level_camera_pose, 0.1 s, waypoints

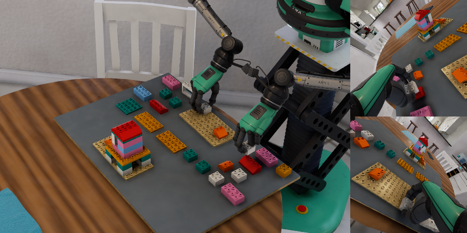R 106 1126 1482, -2 100 0, -83 -2 -56, 25, tips 14 25 124, 23 65 124, 6 66 124, -10 43 56, -22 42 51. L 217 1073 1236, 0 100 -1, 79 0 62, 27, tips 15 -26 124, 23 -68 125, 6 -67 126, -10 -43 56, -22 -42 51. Base. Camera 1162, 1 62 79, 100 -1 0
R527782621498600500417498444025t500500500i500500500m500500500r500500500l500500500 L554768559500600499579500562027t500500500i500500500m500500500r500500500l500500500 B500500500

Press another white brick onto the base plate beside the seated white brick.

R527785621499600501417500444011t505537485i499485496m499485495r499499500l500500501 L554768559500600500579500562012t500487497i500505499m500507497l501501501 B500501500
